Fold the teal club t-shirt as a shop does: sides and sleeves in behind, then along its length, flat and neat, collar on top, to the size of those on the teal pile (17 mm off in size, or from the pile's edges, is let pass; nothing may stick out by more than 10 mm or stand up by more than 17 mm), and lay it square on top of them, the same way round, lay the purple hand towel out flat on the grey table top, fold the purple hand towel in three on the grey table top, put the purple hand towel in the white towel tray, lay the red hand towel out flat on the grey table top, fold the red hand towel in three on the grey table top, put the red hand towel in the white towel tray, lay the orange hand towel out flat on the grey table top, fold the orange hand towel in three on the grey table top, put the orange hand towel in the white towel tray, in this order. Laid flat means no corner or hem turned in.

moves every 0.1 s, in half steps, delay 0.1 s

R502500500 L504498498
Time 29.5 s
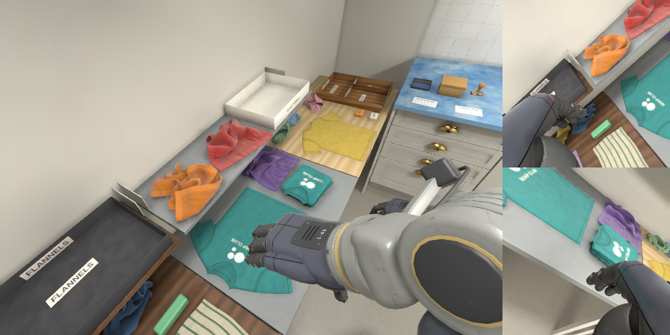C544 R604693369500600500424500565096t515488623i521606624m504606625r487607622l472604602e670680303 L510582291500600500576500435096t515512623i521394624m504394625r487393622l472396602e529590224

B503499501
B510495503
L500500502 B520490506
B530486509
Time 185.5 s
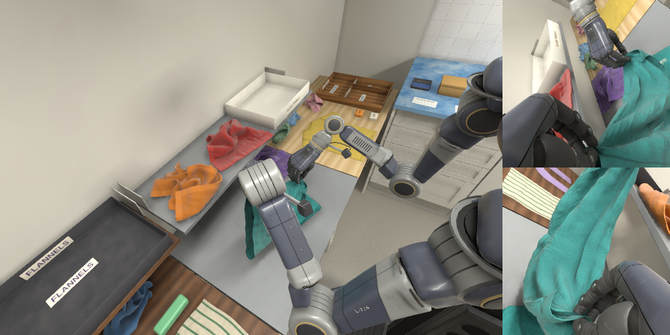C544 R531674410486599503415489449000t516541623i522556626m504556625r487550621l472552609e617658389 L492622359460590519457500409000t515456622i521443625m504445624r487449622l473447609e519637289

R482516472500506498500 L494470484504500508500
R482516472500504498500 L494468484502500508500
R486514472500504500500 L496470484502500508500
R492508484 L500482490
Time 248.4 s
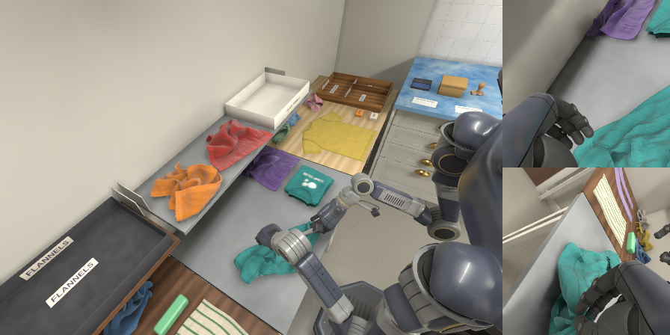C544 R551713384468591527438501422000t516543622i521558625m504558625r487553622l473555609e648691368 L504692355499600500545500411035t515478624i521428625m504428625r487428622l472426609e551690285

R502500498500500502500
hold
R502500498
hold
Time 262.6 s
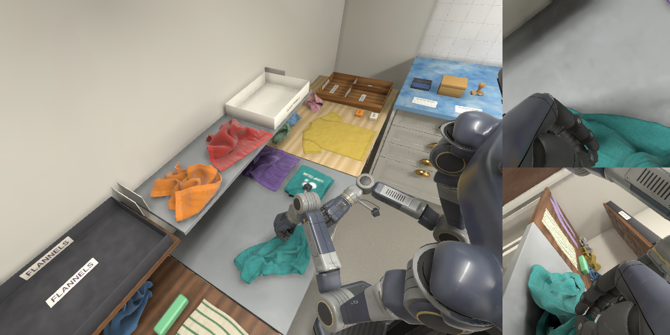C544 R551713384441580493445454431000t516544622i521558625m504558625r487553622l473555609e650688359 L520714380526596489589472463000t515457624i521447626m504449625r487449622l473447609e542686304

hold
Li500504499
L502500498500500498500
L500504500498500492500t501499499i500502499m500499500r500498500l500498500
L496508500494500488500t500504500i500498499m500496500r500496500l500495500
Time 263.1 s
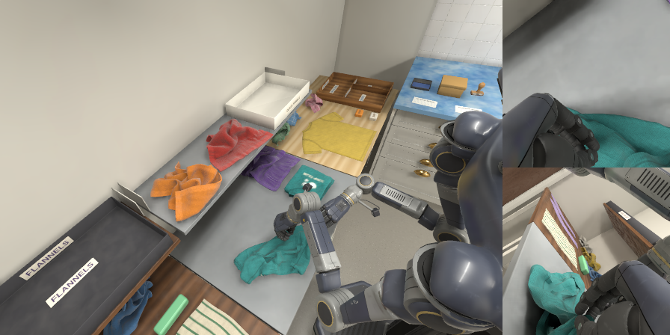C544 R551713384441580493445454431000t516544622i521558625m504558625r487553622l473555609e650688359 L521714380528595489588470463000t515457624i522447626m504449625r487449621l473447609e542685304

L496510500492498486500t500511500i500492499m500492500r500492500l500493500
L498510500494498484500t500506501i500496500m500495501r500495500
L498510500494500484500t500510501i500491501m500491501r500491500l499491500
L498508500494500486500t500505500i499495500m500494500r500494500l500494500
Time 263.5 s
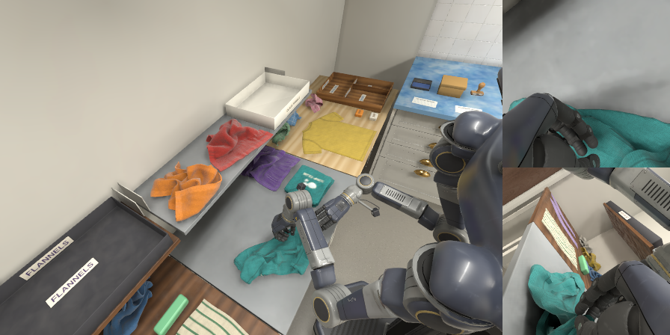C544 R551713384441580493445454431000t516544622i521558625m504558625r487553622l473555609e650688359 L520717380540590484584457466010t514465625i522441625m504441626r487441621l472439609e539683307

L498508500494498486500t501508500i499492500m500492500r500492500l500492500
L498508500494498484500t501502500i500498500m500498500r500498500l500498500
L498510500494500484500t500507500i500493500m500493500r500493500l500493500
L496508500494500486500
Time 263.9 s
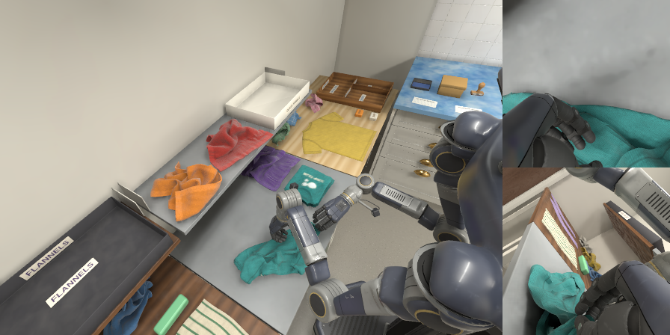C544 R551713384441580493445454431000t516544622i521558625m504558625r487553622l473555609e651688359 L520718381549585481579447469022t515471625i521435625m504435625r487435621l472433609e537681310

L498504500
hold
hold
hold
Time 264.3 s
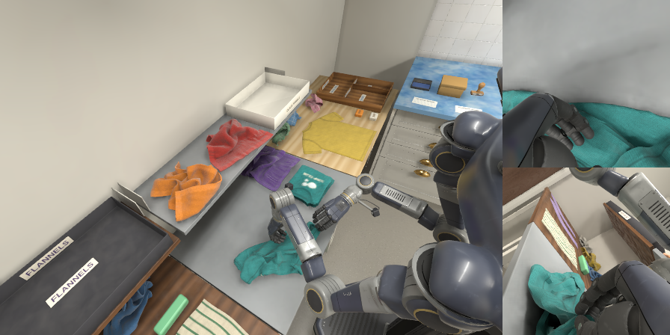C544 R551713384441580493445454431000t516544622i521558625m504558625r487553622l473555609e651688359 L519719381553582479576443470032t515476624i521430625m504429625r487429621l472427609e536680311

hold
L490486484504504508500t500501500i500499500r500499500l500499500
L480474470508508516500t500502500m500499500l500498500
R502496498 L478470464510510518500i500499500r500499500
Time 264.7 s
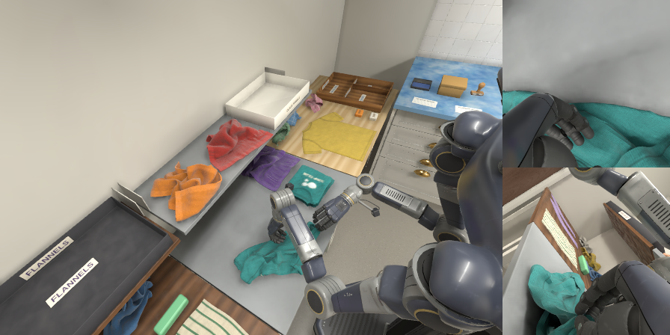C544 R551713384441580493445454431000t516544622i521558625m504558625r487553622l473555609e651688359 L518717379549585480578447467033t514477624i521429625m504429625r487428621l472427609e537682307

L478470462510512518500t501502500i500498500m500498500r500498500l500498500
R500494498 L478470464510512518500
R500494498 L480472466510510518500t500502500m500498500
R500494498 L482474466510510518500t500501500i500499500l500499500
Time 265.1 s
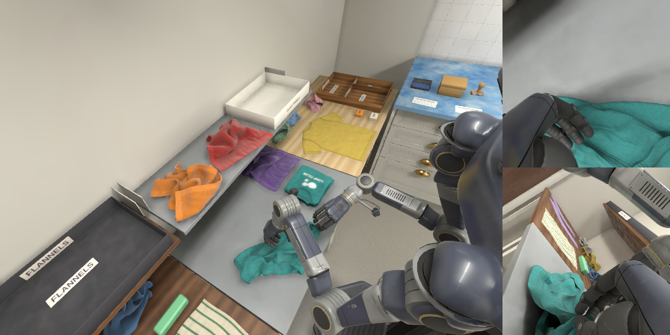C544 R551712384441580493445454431000t516544622i521558625m504558625r487553622l473555609e650688359 L512711371535592483581461457037t515479624i521427625m504427625r487427622l472425609e540685300

R502494498 L484476466508512518500t500502500i500499500r500499500l500498500
R502492498 L484478466508512518500t500501500i500499500m500499500
R500490498 L484478466510510518500t500502500i500499500r500498500
R498488496506496502500 L484480466510510516500t500501500i500499500e526510470
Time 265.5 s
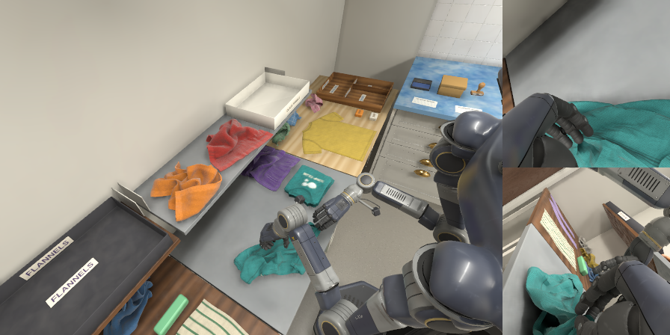C544 R551711384441580493445454431000t516544622i521558625m504558625r487553622l473555609e650688359 L507706364521597488582476448040t515480624i521426625m504426625r487426622l472423609e547688293

R498484496512494502500 L486480466508512512500t500501500i500499500m500499500l500499500
R496476496514492504500 L488482464508512508500t500501500i500499500
R494470496514492504500 L492482462508510508500i500499500m500498500r500499500l500499500
R492464496512492504500 L494482460508510510500t500501500i500499500
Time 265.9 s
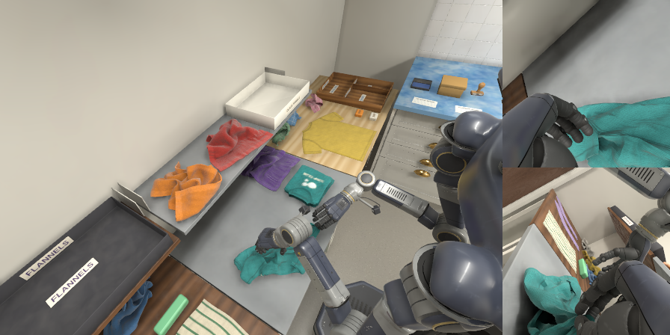C544 R550707383439580497449459425000t516544622i521558625m504558625r487553622l473555609e650689361 L504702356511599493579487440042t515482624i521425625m504425625r487424622l472422609e553691288

R490458494512492502500 L498482458508512510500t500502500i500498500r500499500l500499500
R488452494514492502500 L500484458508512508500i500499500r500499500
R488450494514492504500 L500484458508510508500i500499500m501499500r500499500l500498500
R486446494512492504500 L500484458508510510500r500499500
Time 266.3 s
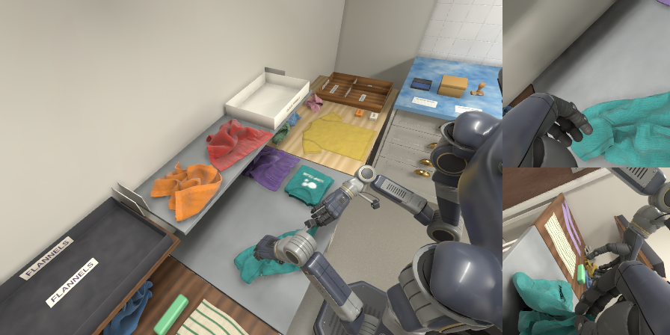C544 R546696382437578502455467417000t516544622i521558625m504558625r487553622l473555609e646691366 L502698346503600500573498432045t515483624i521423625m504423625r487423621l472421609e564693286

R484444492512492504500 L504486458508512510500t500501500i500499500m500499500r500498500
R484444492512492504500 L506486460508512508500i500499500m500499500
R486444494514492504500 L506486462508510508500t500502500i500498500m500499500l501499500
R486442494514492504500 L506488464508510508500m500499500
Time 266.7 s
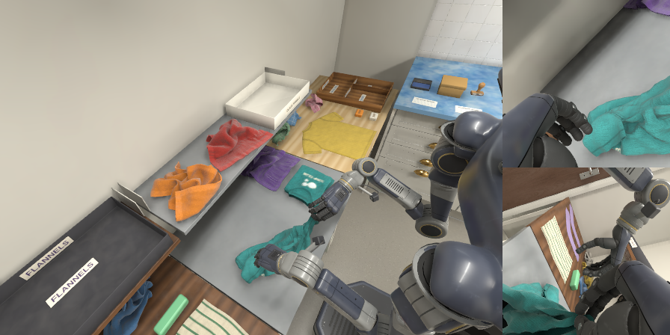C544 R543685381435576505461473412000t516544622i521558625m504558625r487553622l473555609e638693374 L503695339497600505568506427047t515484624i521422625m504422625r487421621l472420609e575693288

R486444494512492502500 L506490466508512508500m500499500r500499500l500498500
R488446494512492502500 L508492470508512508500m500499500l500499500
R488450494512490504500 L508492474510510508500
R490452496510488508500 L508492476508508508500
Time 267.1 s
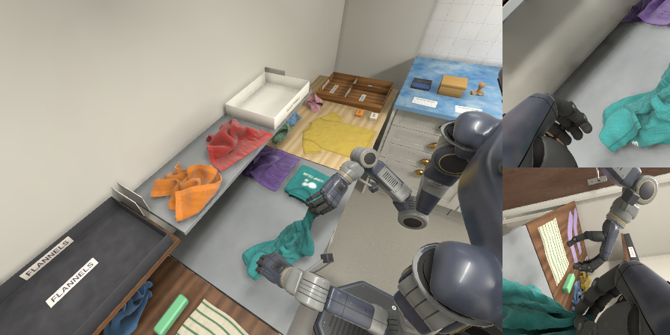C544 R540673380434574508467481407000t516544622i521558625m504558625r487553622l473555609e626693385 L504693332491599513560515422049t515485624i521421625m504421625r487420621l472418609e582693292

R492454496506484512500 L508492476508506506500
R492454496504484514500 L508494478508504504500
R492454498504484514500 L506494478506504504500
R492454498504484514500 L506494480506506504500
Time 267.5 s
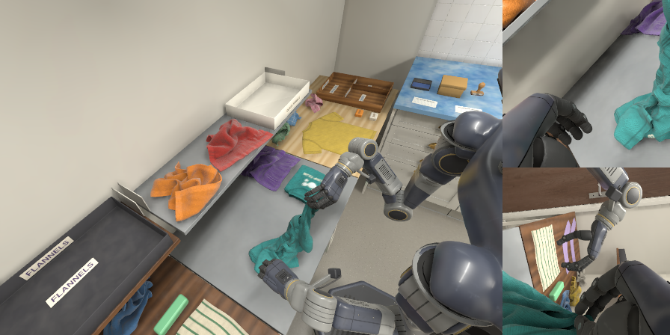C544 R537663379427568504479483404000t516544622i521558625m504558625r487553622l473555609e618691391 L505692328487597519556523421049t515485624i521421625m504421625r487420621l473418609e585692295

R492454498504484512500 L508494480508504504500
R492454496504482512500 L508494480508504504500
R492454496504482514500 L508492480508504504500
R492454496504484514500 L508494480508504504500
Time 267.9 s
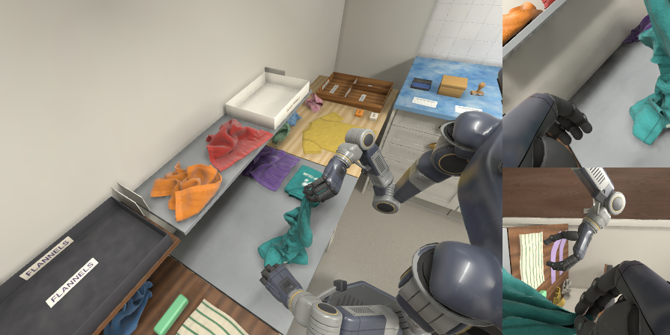C544 R534652378420560496494485401000t516544622i521558625m504558625r487553622l473555609e609688398 L506690323485596525552529420049t515485624i521421625m504421625r487420621l473418609e587692297

R492454498504484514500 L508494480508504506500
R492454498504484514500 L508494482508504506500
R492454498504484514500 L508494484508504504500
R492454496504482512500 L508496484508506504500
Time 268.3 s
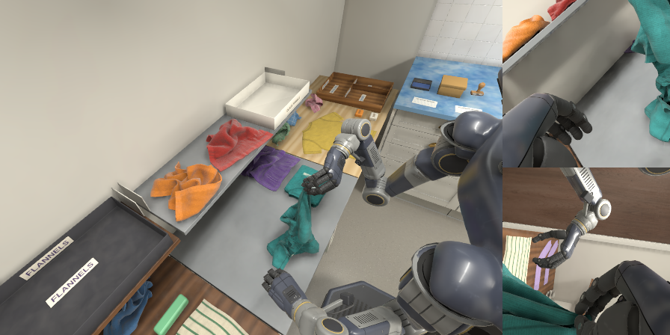C544 R532641377415551486509489401000t516544622i521558625m504558625r487553622l473555609e602683404 L507689319481593532548537421049t515485624i521421625m504421625r487420621l473418609e588692299

R492452496504482512500 L508496484506506504500
R492452498504484514500 L510498486506504504500
R492454498504484514500 L510498486508504504500
R494454496504484514500 L512498486508504504500
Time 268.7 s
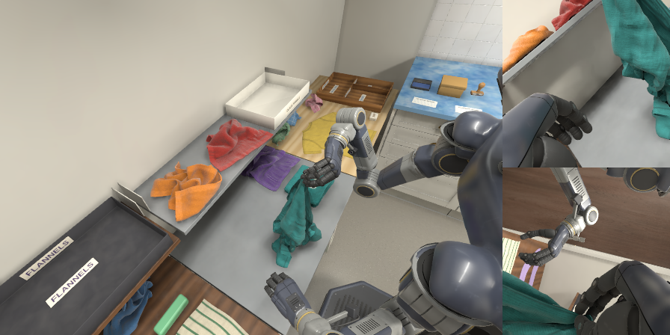C544 R530632377413544478521493403000t516544622i521558625m504558625r487553622l473555609e594676409 L509688317480591537544542421049t515485624i521421625m504421625r487420621l473418609e588692301

R492452496504484514500 L510496488508504506500
R492452498504484512500 L510498490508506506500
R494456498504484512500 L510500490508504504500
R496472498 L508500494504502502500
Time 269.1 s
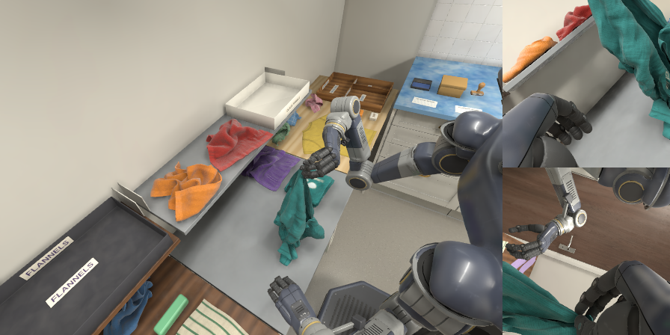C544 R527621376413537468534499406000t516544622i521558625m504558625r487553622l473555609e587668412 L510688315478587544540549422049t515485624i521421625m504421625r487420621l473418609e588691302

R500490498500498504500
R504498500500500502500
hold
hold
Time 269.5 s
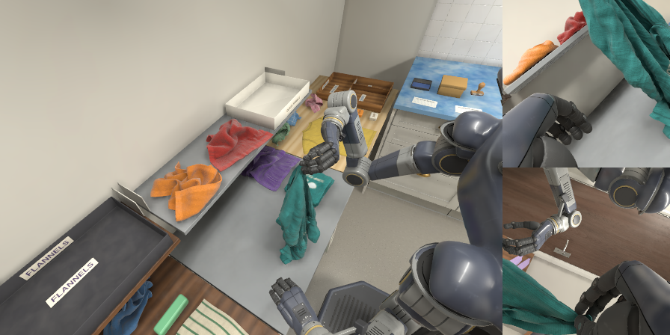C544 R527619375413534466536500407000t516544622i521558625m504558625r487553622l473555609e586668413 L511688314477587545539550423049t515485624i521421625m504421625r487420621l473418609e588691302

hold
hold
hold
hold
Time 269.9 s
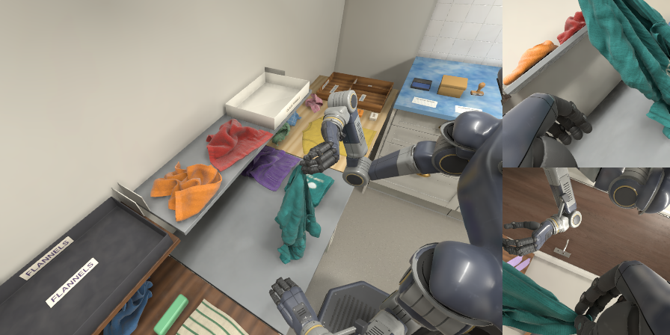C544 R527619376413535466536500407000t516544622i521558625m504558625r487553622l473555609e586668413 L511688314477587545539550423049t515485624i521421625m504421625r487420621l473418609e588691302

hold
hold
hold
hold
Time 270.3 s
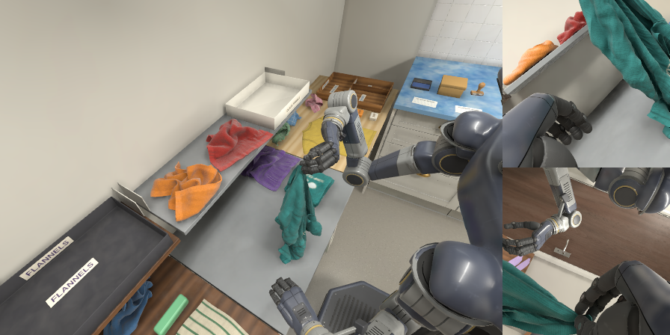C544 R527619376413535466536500407000t516544622i521558625m504558625r487553622l473555609e586668413 L511688314477587545539550423049t515485624i521421625m504421625r487420621l473418609e588691302

hold
hold
hold
hold
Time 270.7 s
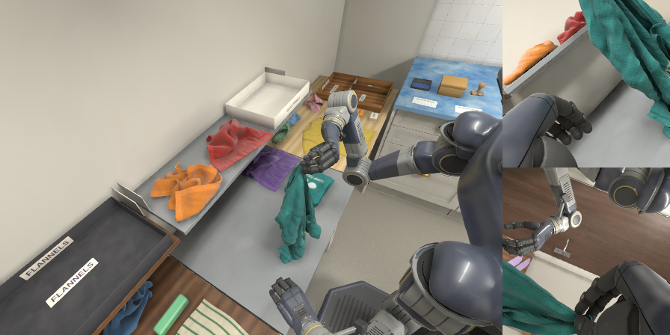C544 R527619376413535466536500407000t516544622i521558625m504558625r487553622l473555609e586668413 L511688314477587545539550423049t515485624i521421625m504421625r487420621l473418609e588691302

hold
R496488502498508498500
R488476506496516496500
R486472506494518496500
R488474506494520496500
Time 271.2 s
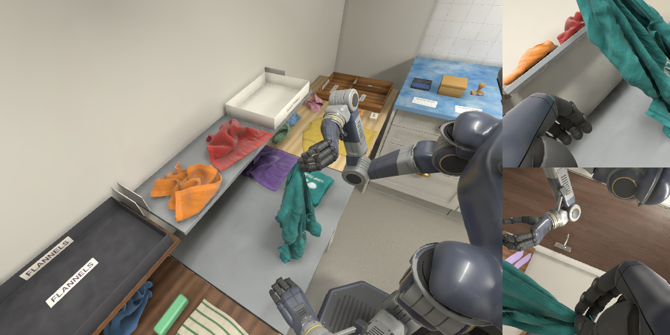C544 R525616377411536472529497404000t516544622i521558625m504558625r487553622l473555609e584665414 L511688314477587545539550423049t515485624i521421625m504421625r487420621l473418609e588691302

R488474506494520498500
R488474506494520498500
R490474506494518496500
R490476506494518496500
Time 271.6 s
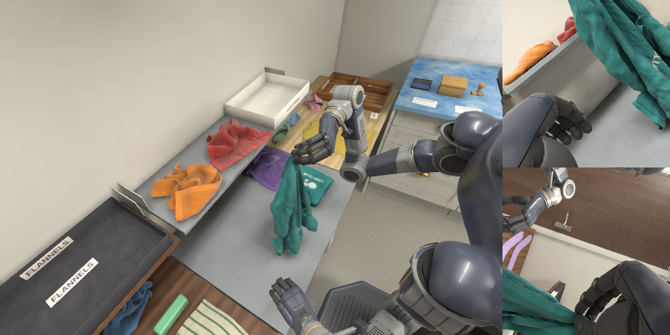C544 R521610379409538485513492401000t516544622i521558625m504558625r487553622l473555609e582662415 L511688314477587545539550423049t515485624i521421625m504421625r487420621l473418609e588691302

R490478506494520498500
R490480506494520498500
R490482504494520496500
R492484504494518496500
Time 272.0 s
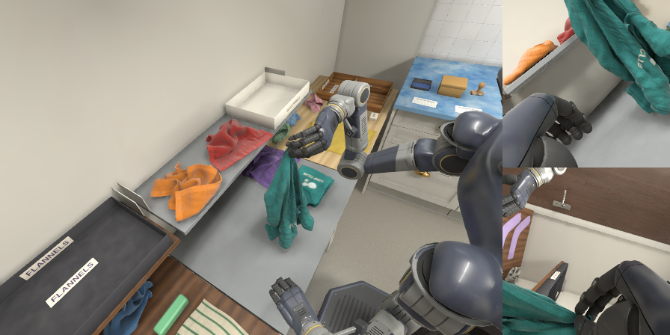C544 R519606381408540496499487401000t516544622i521558625m504558625r487553622l473555609e580659415 L511688314477587545539550423049t515485624i521421625m504421625r487420621l473418609e588691302

R492488504494518498500
R494490504492520498500
R494494502486518500500
R494496502480516502500
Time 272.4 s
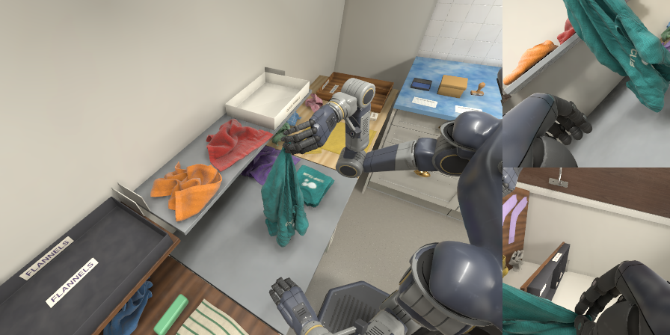C544 R516604382409542506485481403000t516544622i521558625m504558625r487553622l473555609e579658415 L511688314477587545539550423049t515485624i521421625m504421625r487420621l473418609e588691302

R494496504476514502500
R496496504474514504500
R494496504476516504500
R494496502476516504500
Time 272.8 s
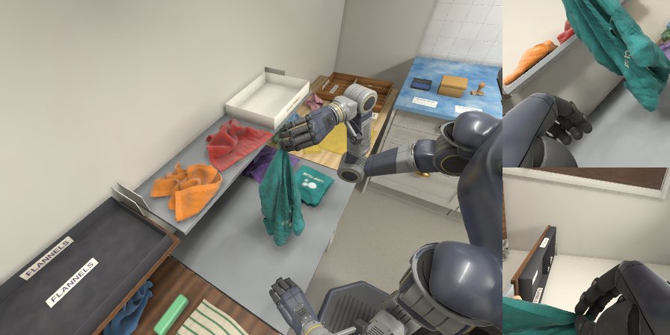C544 R514603383410542510473462412000t516544622i521558625m504558625r487553622l473555609e580663411 L511688314477587545539550423049t515485624i521421625m504421625r487420621l473418609e588691302

R494496502476516504500
R494496502476514504500
R494496502476514504500
R494496502476516504500
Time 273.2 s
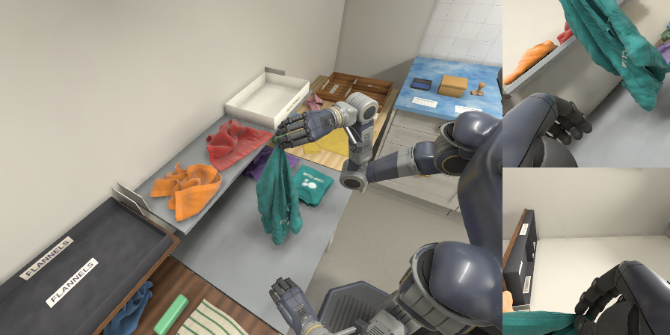C544 R512602384410542512466447422000t516544622i521558625m504558625r487553622l473555609e582667406 L511688314477587545539550423049t515485624i521421625m504421625r487420621l473418609e588691302

R494496500476516504500
R494496500474516504500
R496496500476516504500
R496498500476514504500
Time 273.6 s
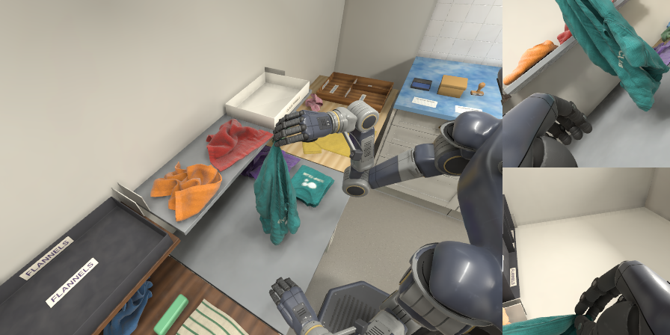C544 R510602384410542515459433439000t516544622i521558625m504558625r487553622l473555609e582671400 L511688314477587545539550423049t515485624i521421625m504421625r487420621l473418609e588691302

R494498500476514504500
R494498500476516502500
R496496498476516502500
R496496498476516504500m500496499
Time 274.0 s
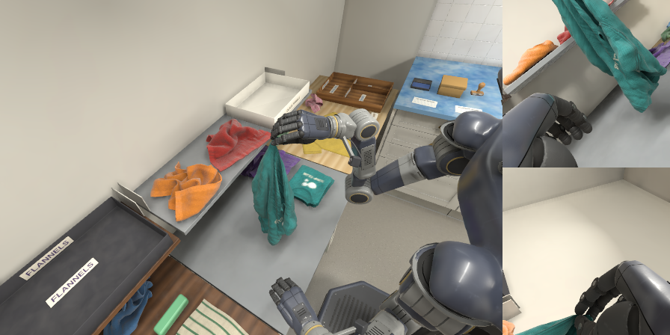C544 R509602385411543517454422457000t516544622i521558625m504558625r487553622l473555609e583673394 L511688314477587545539550423049t515485624i521421625m504421625r487420621l473418609e588691302

R496498498476516504500
R496498498476514504500
R496496498476514504500i499492497
R496496496474516504500
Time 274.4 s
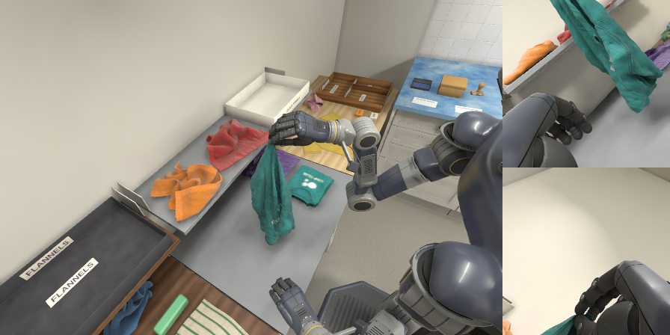C544 R507601384412544519452415478000t516544622i521558625m504557625r487553622l473555609e583675387 L511688314477587545539550423049t515485624i521421625m504421625r487420621l473418609e588691302

R498498496474516504500
R498500496476516502500
R498498496476516502500
R498498496478514504500
